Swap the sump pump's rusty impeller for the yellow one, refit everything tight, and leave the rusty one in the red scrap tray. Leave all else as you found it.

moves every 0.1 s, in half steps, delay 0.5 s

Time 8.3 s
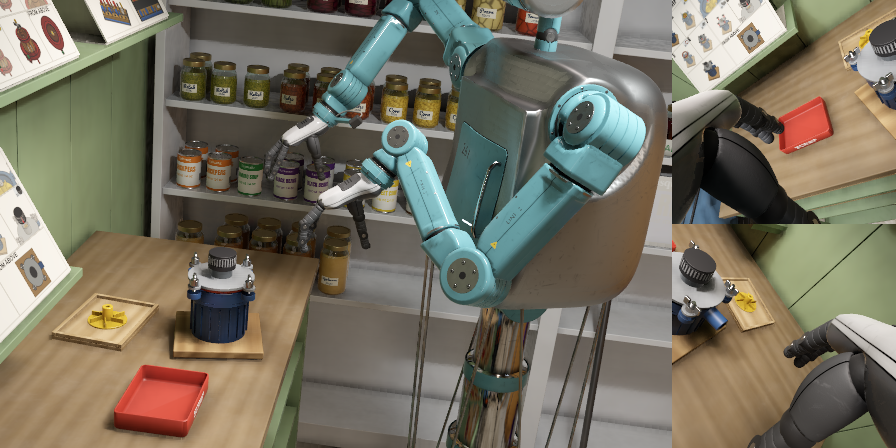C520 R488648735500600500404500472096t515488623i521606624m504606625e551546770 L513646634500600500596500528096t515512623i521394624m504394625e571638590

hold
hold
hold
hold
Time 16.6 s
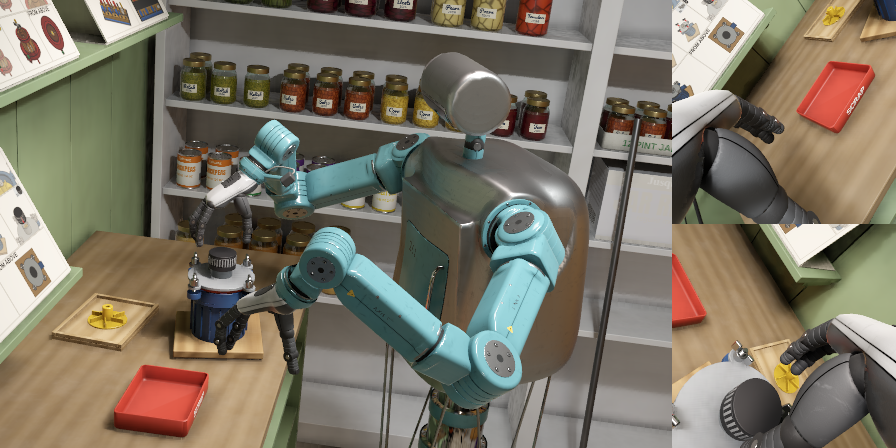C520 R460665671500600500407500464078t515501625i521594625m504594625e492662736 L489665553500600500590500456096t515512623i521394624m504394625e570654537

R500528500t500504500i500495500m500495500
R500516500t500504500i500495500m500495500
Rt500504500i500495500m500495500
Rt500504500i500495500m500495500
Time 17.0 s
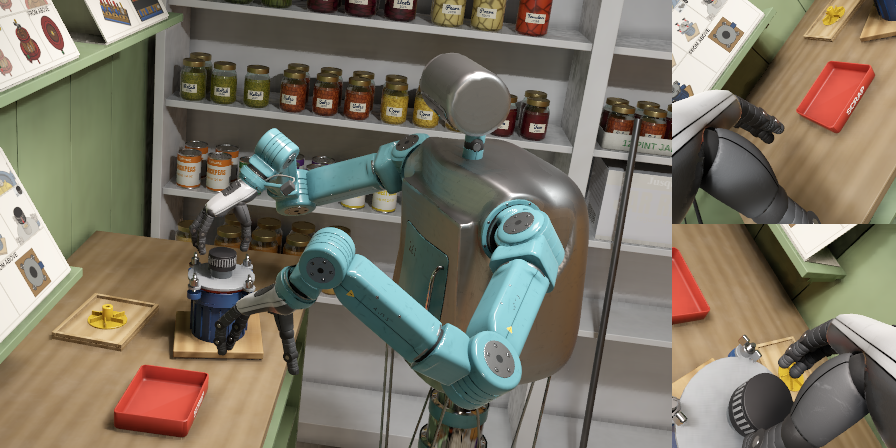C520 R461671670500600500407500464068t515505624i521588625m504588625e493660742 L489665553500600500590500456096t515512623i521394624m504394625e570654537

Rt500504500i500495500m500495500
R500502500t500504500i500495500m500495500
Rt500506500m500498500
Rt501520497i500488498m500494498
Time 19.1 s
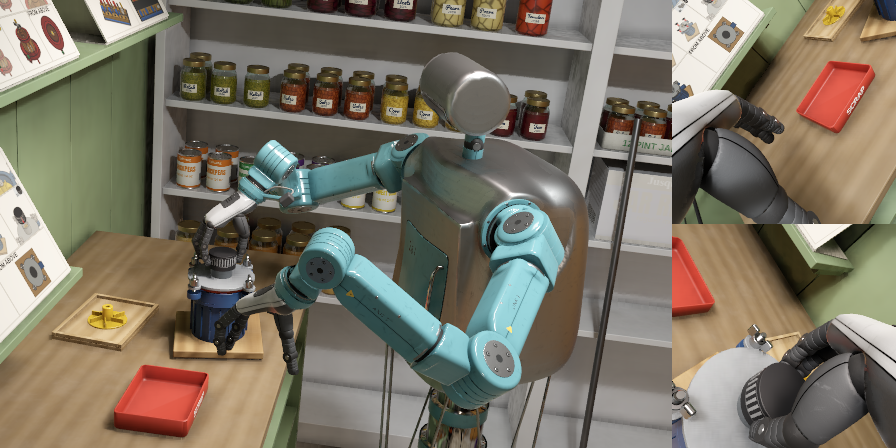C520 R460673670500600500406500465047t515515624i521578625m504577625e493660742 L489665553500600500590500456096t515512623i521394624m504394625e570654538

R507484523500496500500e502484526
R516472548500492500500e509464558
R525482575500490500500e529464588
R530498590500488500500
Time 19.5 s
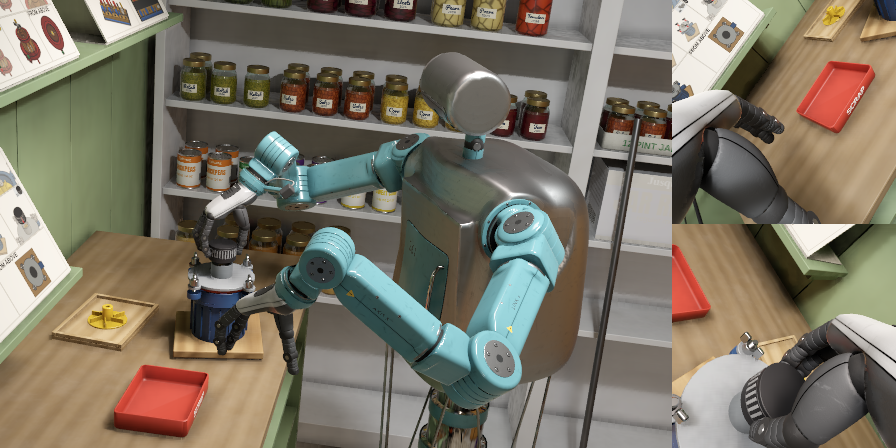C520 R460671670500600500406500465047t515515624i521578625m504577625e493659742 L489665553500600500590500456096t515512623i521394624m504394625e570654538

R534512597500488500500
R531518596499488498500
R530522590499488498500
R528524582500488500500
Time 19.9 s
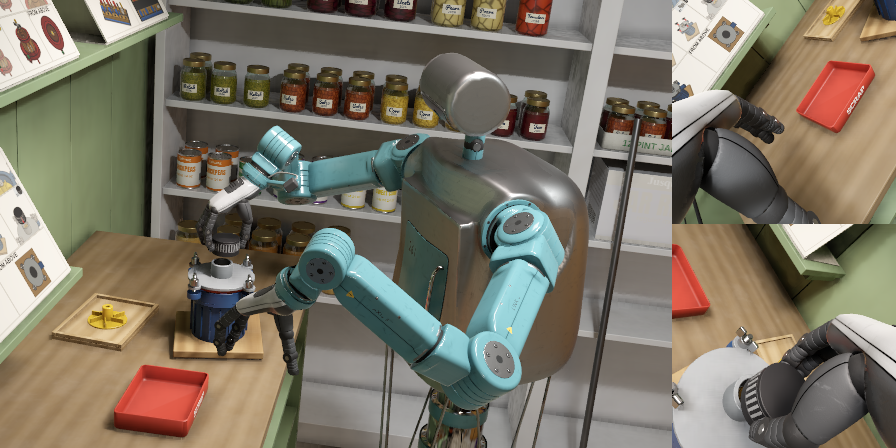C520 R462668675500600500408500462047t515515624i521578625m504577625e494656748 L489665553500600500590500456096t515512623i521394624m504394625e570654537

R526530577502488499500
R522536574502488499500e595332541
R522544574500490500500e584360516
R523554576498490501500
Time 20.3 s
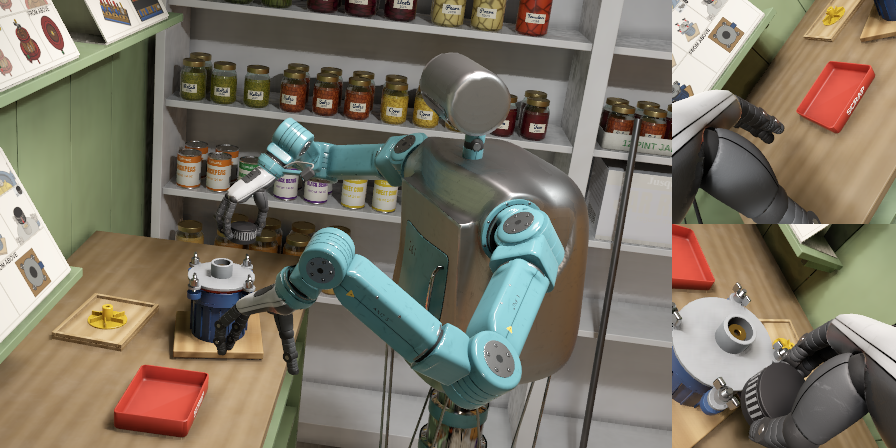C520 R469670695500600500411500454047t515515624i521578625m504577625e509649772 L489665553500600500590500456096t515512623i521394624m504394625e570654537

R525568571497488499500
R520578562499488498500
R516586550500486500500
R513594538500486500500
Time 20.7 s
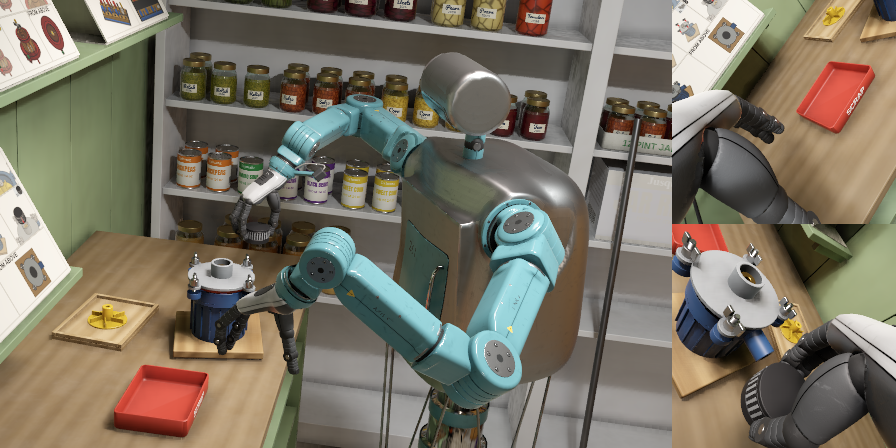C520 R476677713500600501416501445047t515515624i521577625m504577625e535613788 L489665553500600500590500456096t515512623i521394624m504394625e570654538

R509596527500488500500
R507588514500490500500
R503572505500492500500
R501550502
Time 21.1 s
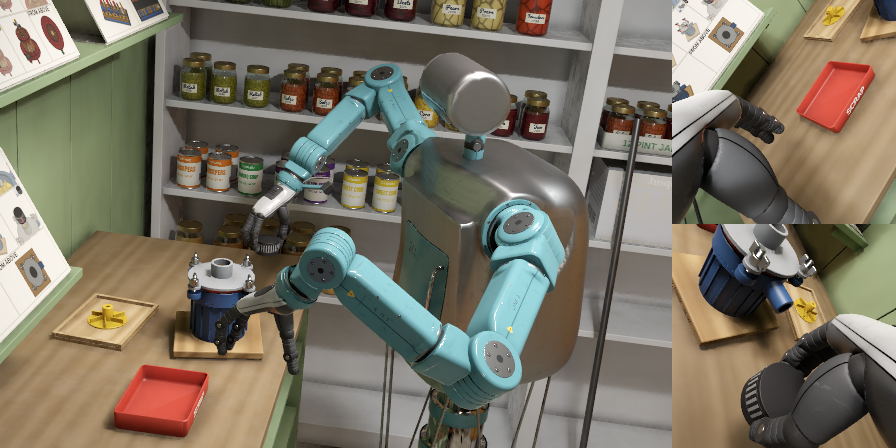C520 R481692727500600500421500438047t515515624i521577625m504577625e540606788 L489665553500600500590500456096t515512623i521394624m504394625e570654537

R500530500
R499512498
hold
R500500500
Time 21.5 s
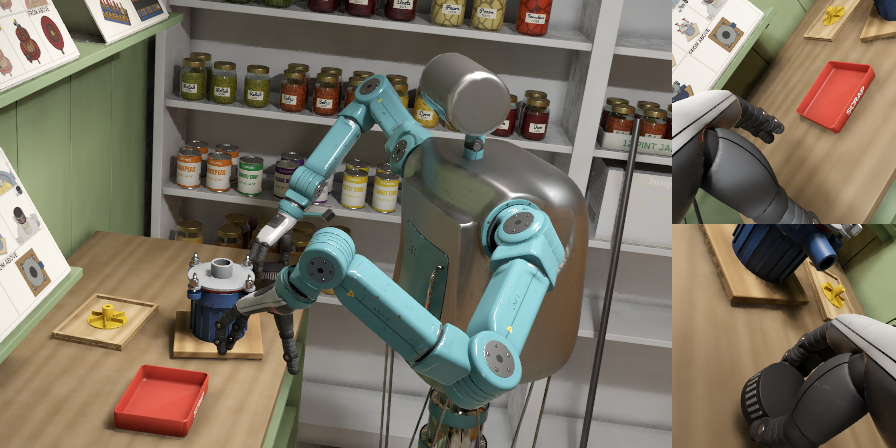C520 R483712732500600500427500432047t515515624i521577625m504577625e535617789 L489665553500600500590500456096t515512623i521394624m504394625e570654537

hold
hold
R500500500500498500500t501523495i500484497m501492498
Rt500504500i500497500m500498500
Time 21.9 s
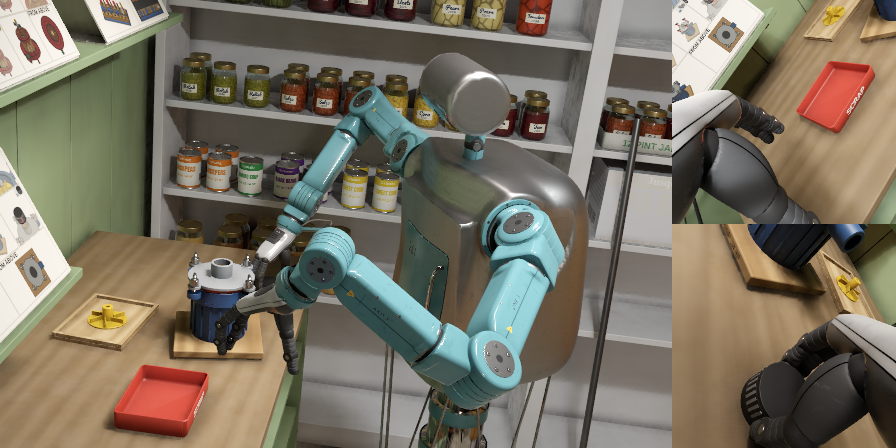C520 R483717732500600500428500431047t515515624i521577625m504577625e534620789 L489665553500600500590500456096t515512623i521394624m504394625e570654537

Rt500499500i500501500m500501500
R498500501500498500500t500499500i500502500m500502500
Rt500499500i500502500m500502500
R500500500500498500500t500499500i500502500m500502500
R500500500500498500500t500493500i500507500m500507500
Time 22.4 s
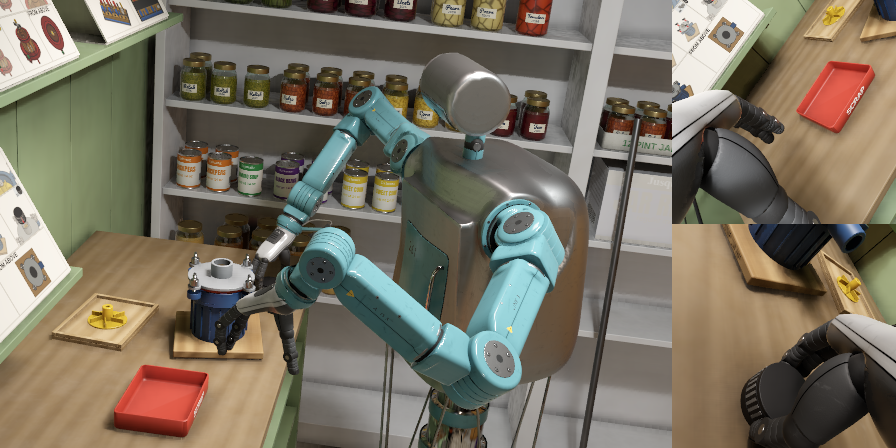C520 R483717732500600500428500430048t515515624i521578625m504577625e534620789 L489665553500600500590500456096t515512623i521394624m504394625e570654537

Rt500489500i500512500m500512500
R500496500t500491500i500509500m500509500
R500488500t500496500i500504500
R500468500
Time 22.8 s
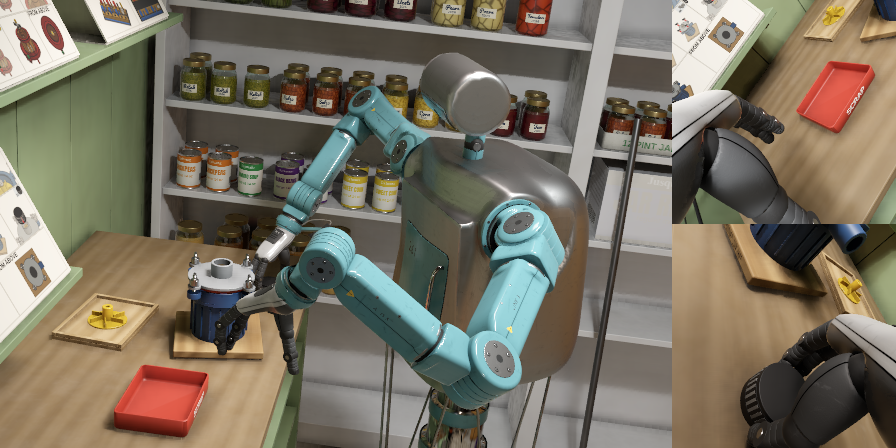C520 R482717732500600500429500429053t515512625i521580625m504580626e534620789 L489665553500600500590500456096t515512623i521394624m504394625e570654537

R498450496
R489434483500496500500t500501500
R477426467500494500500e494454488
R464424451500492500500
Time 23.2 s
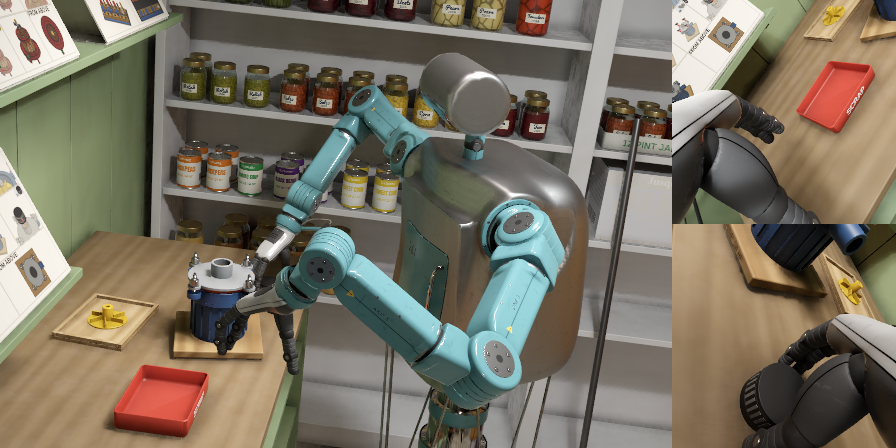C520 R482716732500600500430500429073t515502625i521591626m504590626e534619789 L489665553500600500590500456096t515512623i521394624m504394625e570654537

R457422441500490500500
R454422436500490500500
R453424434500492500500
R458432440500492500500
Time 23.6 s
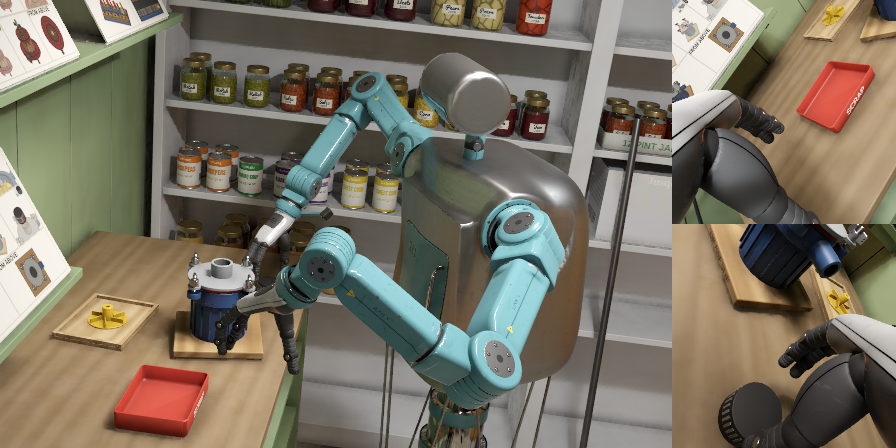C520 R480703729500600500431500427072t515503625i521590626m504590626e534609787 L489665553500600500590500456096t515512623i521394624m504394625e570654537

R462440452498494501500e462660488
R461442455498494501500e445670458
R457434446500494500500e420634426
R455430438503492501500e406578411
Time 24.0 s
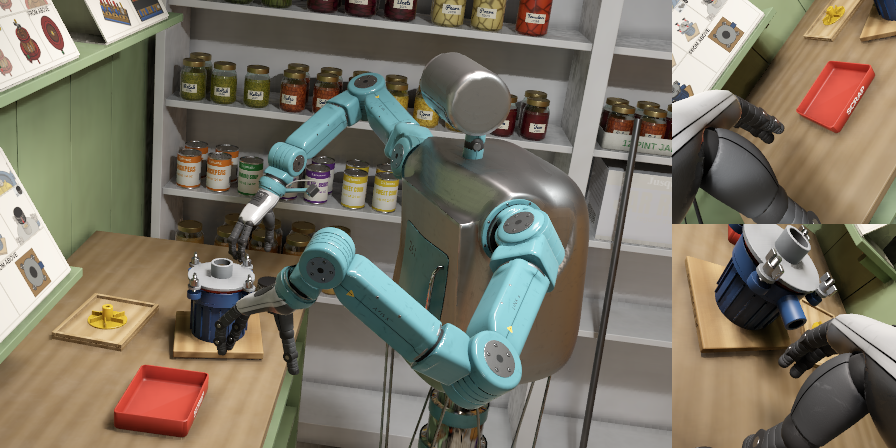C520 R471689718500600501436501423072t515503625i521590626m504590626e531611786 L489665553500600500590500456096t515512623i521394624m504394625e570654538

R462438443503492501500
R473456460500494500500
R486478480
hold
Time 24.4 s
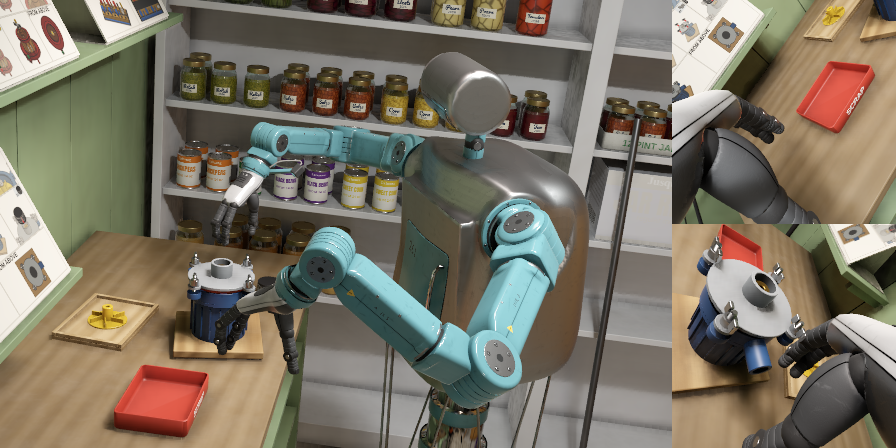C520 R462674706501600499440500420072t515503625i521590626m504590626e517648779 L489665554500600500590500456096t515512623i521394624m504394625e570654538

R500500500
hold
Rt501501500i500501500
Rt523513501i501510498m500507500
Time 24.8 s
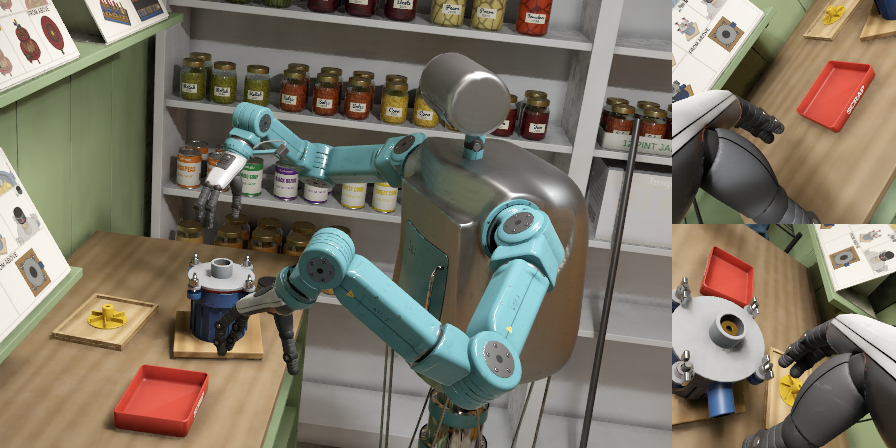C520 R456664697501600500444500417072t515503625i521590626m504590626e506652767 L489665553500600500590500456096t515512623i521394624m504394625e570654537

Rt549538491i502525493m500524499
Rt555563473i504544479m500541493
Rt531577457i504537479m501553478
Rt496568457i503526480m501535482
Rt482542473i502512488m501516488
Rt488515490i501503497m500506494
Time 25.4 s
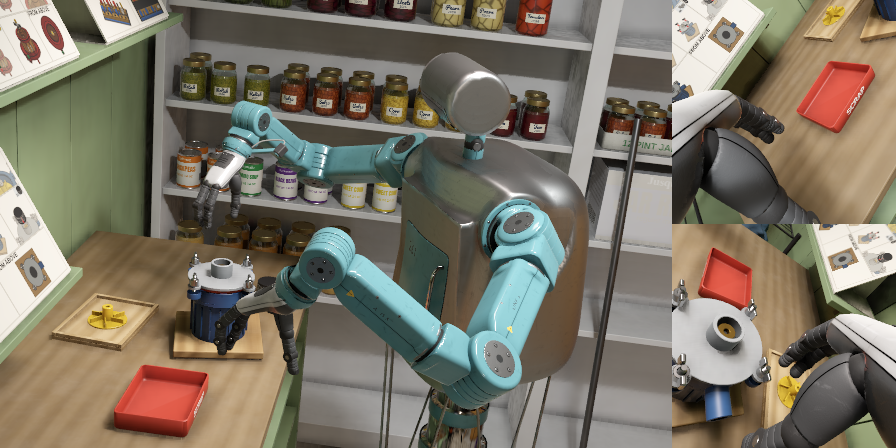C520 R455664697500600500444500417071t527509626i522596625m504594626e505652766 L489665553500600500590500456096t515512623i521394624m504394625e570654537

Rt494501503i501495506m500489508
Rt492493511i502487512m500438520
Rt485486516i502477517m501397492
Rt478481514i503482513m501408450
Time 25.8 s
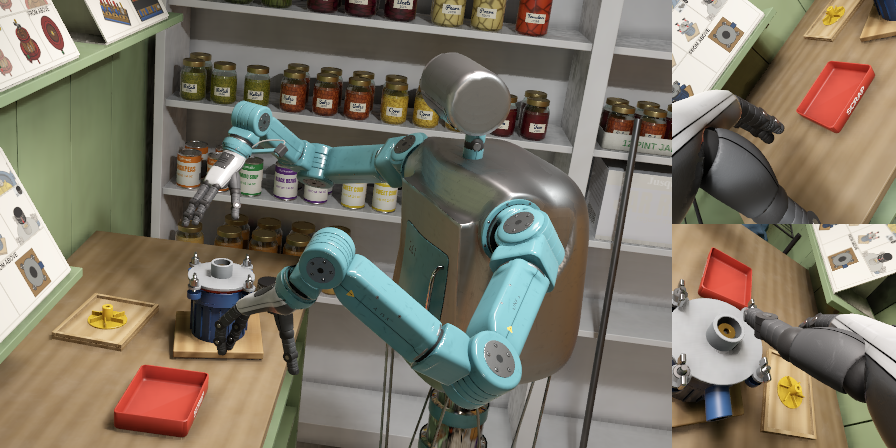C520 R455664697500600500444500417035t570593580i526639602m504647608e505652767 L489665553500600500590500456096t515512623i521394624m504394625e570654537

Rt479484508i501482510m502451443
Rt486491503i500490505
Rt495496502i499492503
Rt499498501m500501494
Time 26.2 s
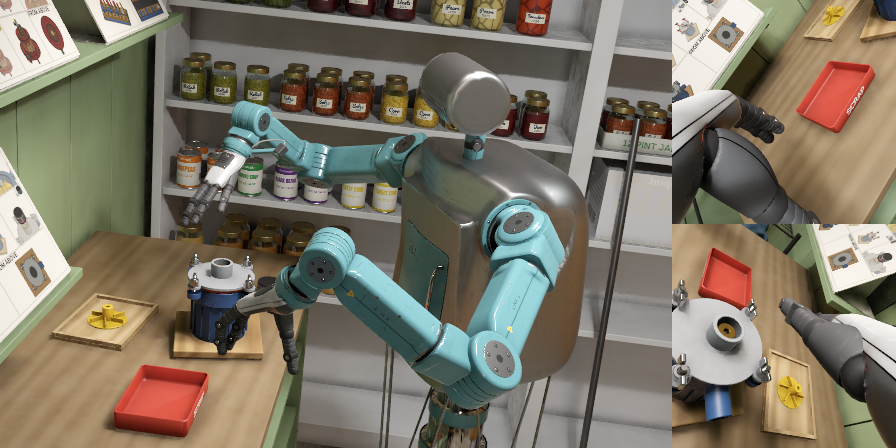C520 R455664697500600500444500417010t556597583i528633608m504611625e505652767 L489665553500600500590500456096t515512623i521394624m504394625e570654537

R508502503502500499500t500498500
R534508505505502497500m500501496
R561514509509506495500
R579518514510508493500
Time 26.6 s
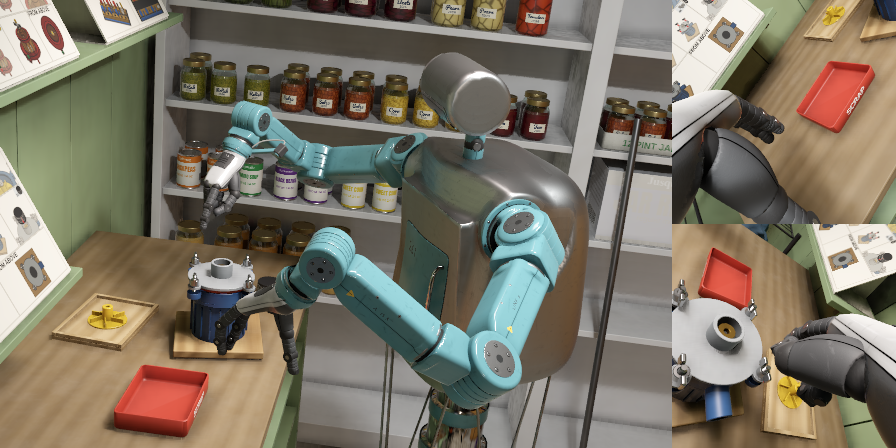C520 R455664697500600500444500417000t533580594i529612621m506539569e505652767 L489665553500600500590500456096t515512623i521394624m504394625e570654537

R587522516512508492500
R589528516512506489500
R579534514512506489500
R552538510507504492500
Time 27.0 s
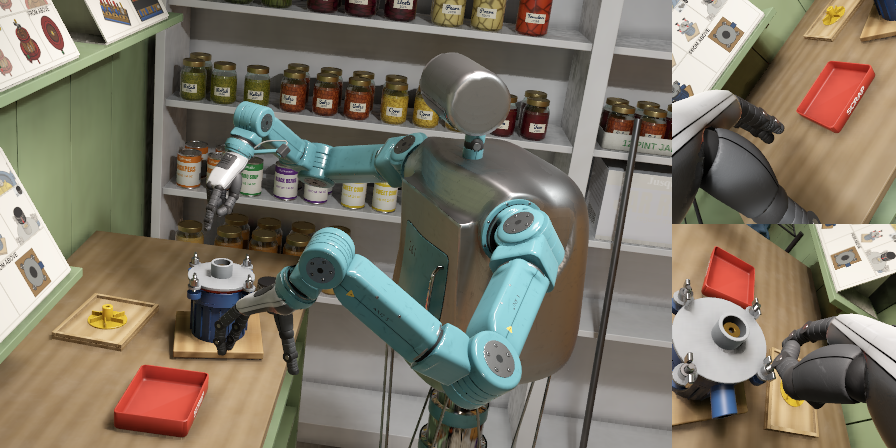C520 R460665697502600503443503418000t533578594i529610621m506540564e507651770 L489665553500600500590500456096t515512623i521394624m504394625e570654537

R525538505504502495500
R508536503
R502530499
R500518500
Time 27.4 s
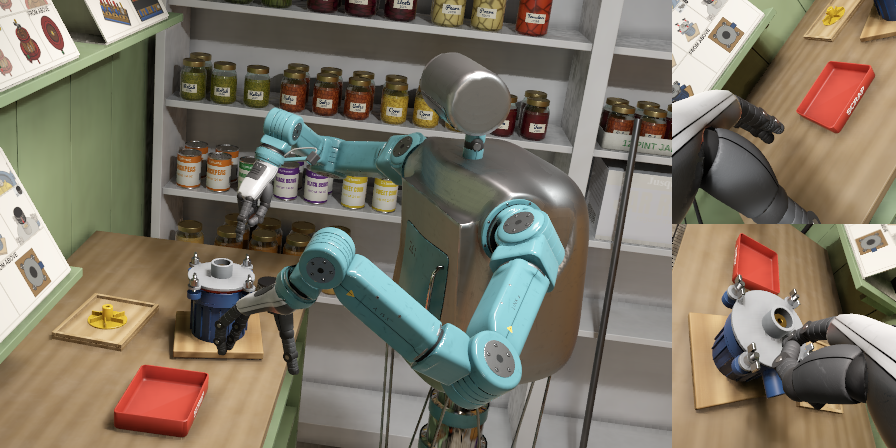C520 R479670701508599511439513422000t533578594i529610621m506540564e515647777 L489665553500600500590500456096t515512623i521394624m504394625e570654538

hold
hold
hold
R492500506
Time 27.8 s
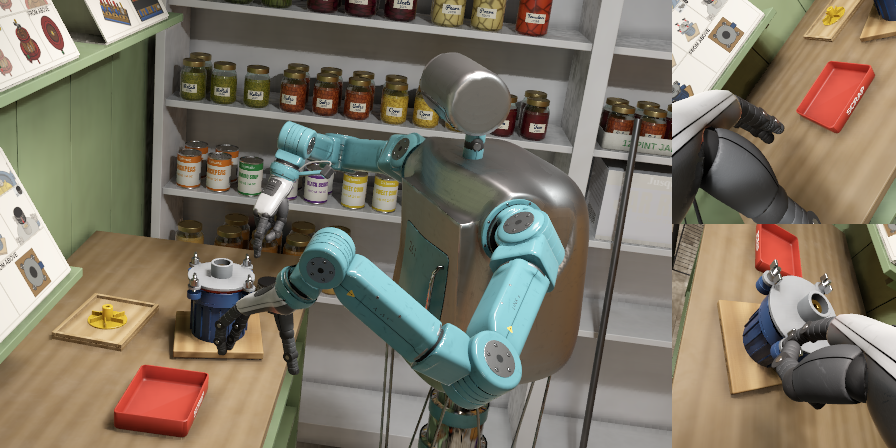C520 R484678702511598514438518424000t533578594i529610621m506540564e518646779 L489665553500600500590500456096t515512623i521394624m504394625e570654537

R483500511500502500500
R477500512
R475500508
R474500502
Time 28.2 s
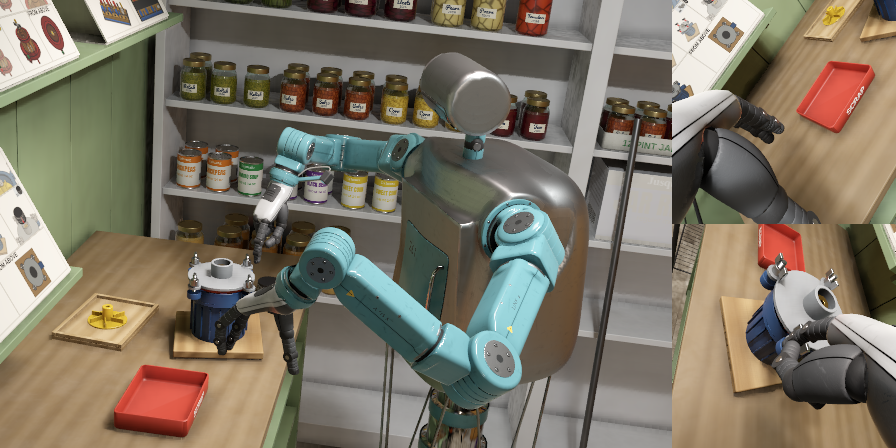C520 R484679702511598514438518423000t533578594i529610621m506540564e518646779 L489665553500600500590500456096t515512623i521394624m504394625e570654537

R472500498
R476500492
R479498486i498503499
R486498482i499504499
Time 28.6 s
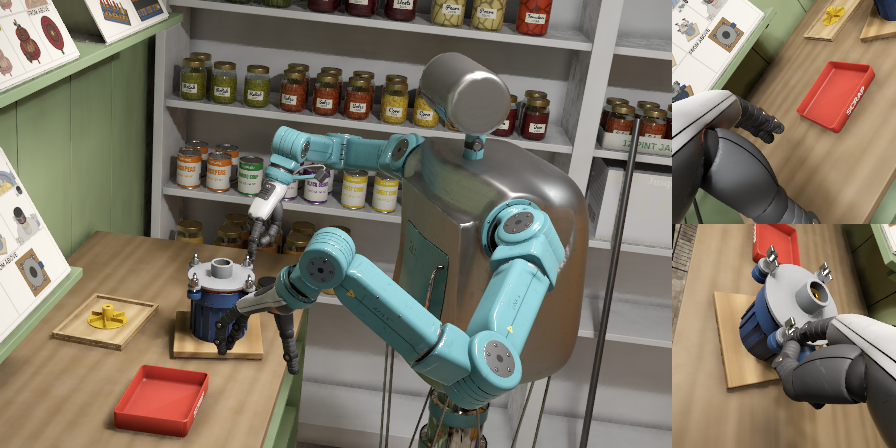C520 R480679704511598513438518424000t533578594i530608622m506540564e518646780 L489665553500600500590500456096t515512623i521394624m504394625e570654537

R494500479i499505499
R502500477i500505498
R510500479i501504498
R518500482
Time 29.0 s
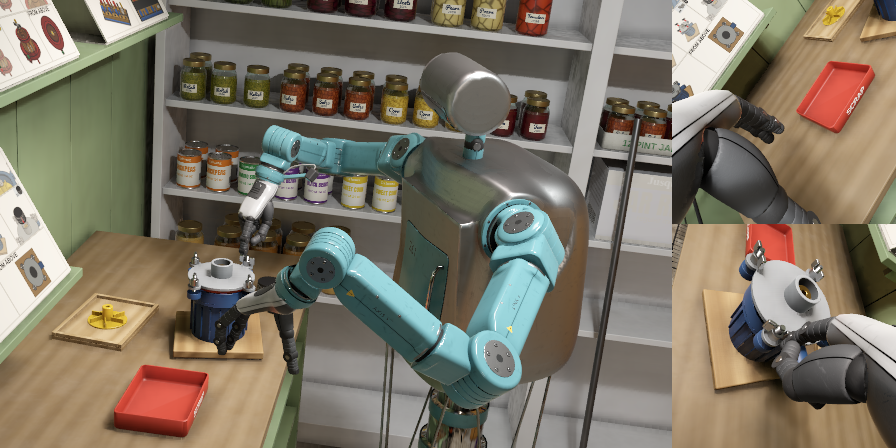C520 R475679703511598514438518424000t533578594i529606622m506540564e515650776 L489665553500600500590500456096t515512623i521394624m504394625e570654538

R522500486i502504499
R527498491i503503499
R529500494i503501500
R530500501i504500500
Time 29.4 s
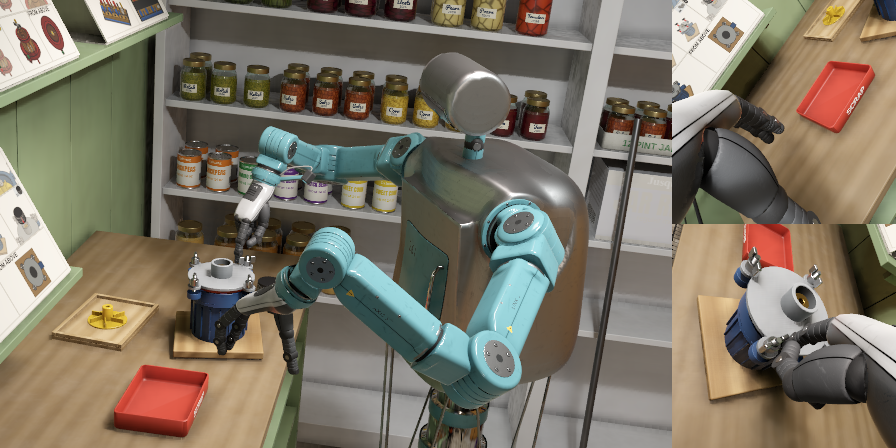C520 R475679699511598514437518424000t533578594i527609622m506540564e512652773 L489665553500600500590500456096t515512623i521394624m504394625e570654538

R526500507i503498501
R521500514i503497501
R514500518
R508500521i500495502
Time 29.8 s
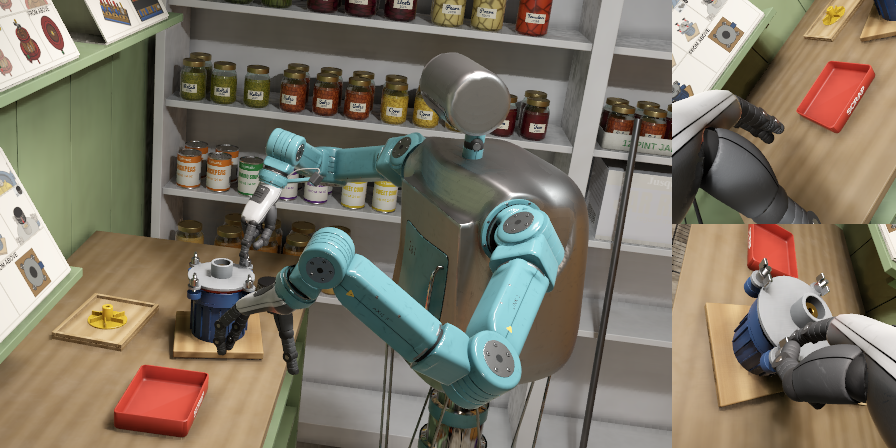C520 R480679696511598514437517424000t533578594i527615620m506540564e512653772 L489665553500600500590500456096t515512623i521394624m504394625e570654537

R499500521i499494502
R490500521i498494503
R483500520i497493503
R477500516i497494502
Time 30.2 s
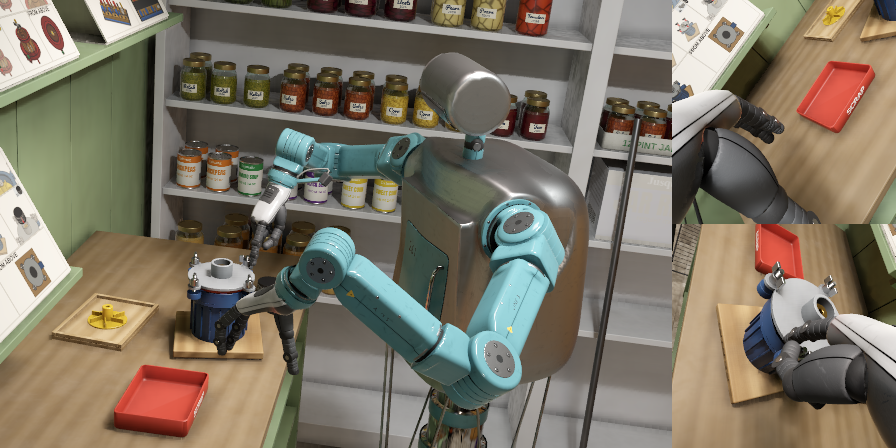C520 R484679699511598513437517424000t533578594i532615619m506540564e515650776 L489665553500600500590500456096t515512623i521394624m504394625e570654537

R474502511i497496501
R473500505i497498500
R472500498500500500500i496500500
R476500492
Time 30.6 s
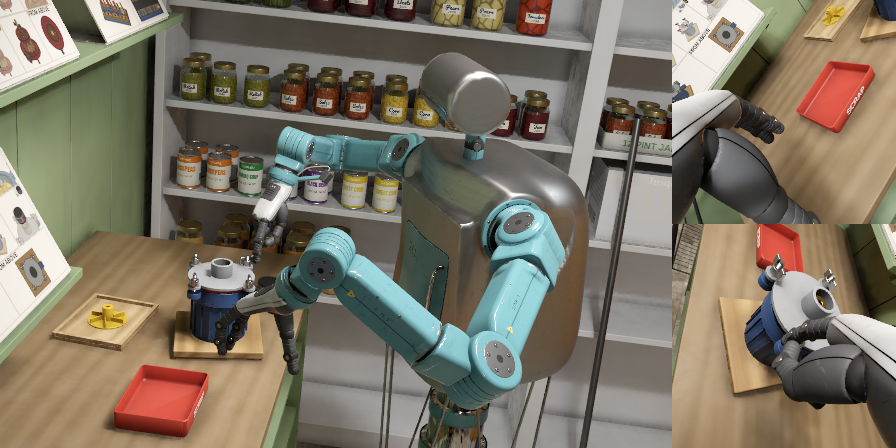C520 R483679703511598514438517424000t533578594i532611621m506540564e518646780 L489665553500600500590500456096t515512623i521394624m504394625e570654537

R480500488i497504499
R486500482
R492500479i499505498
R500498478i500505498
